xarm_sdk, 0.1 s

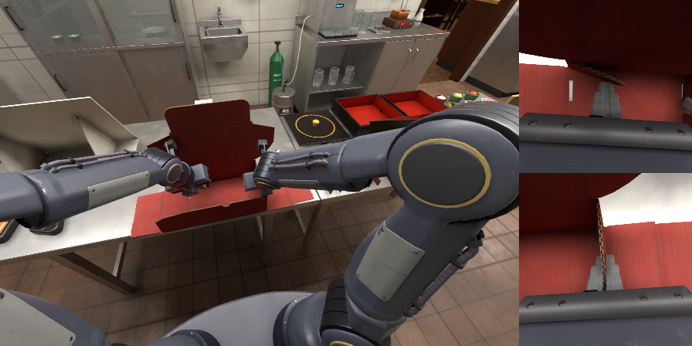R 464 -118 20, 53 0 -85, 0 -100 0, 2. L 488 63 36, 43 -24 -87, -5 -97 24, 0. Base. Camera 47 -18 548, 65 -16 -74, -23 -97 0
right.set_servo_cartesian([463.6, -117.5, 20.2, -179.7, -32.0, -0.2])
right.set_gripper_position(18)
left.set_servo_cartesian([488.4, 63.3, 36.3, 164.6, -25.4, 3.8])
left.set_gripper_position(0)
base.move(0.0, 0.0, 0.0)

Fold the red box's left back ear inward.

right.set_servo_cartesian([466.3, -119.8, 12.5, -179.8, -33.6, -0.4])
right.set_gripper_position(1)
left.set_servo_cartesian([502.2, 57.1, 36.9, 168.7, -25.9, 3.0])
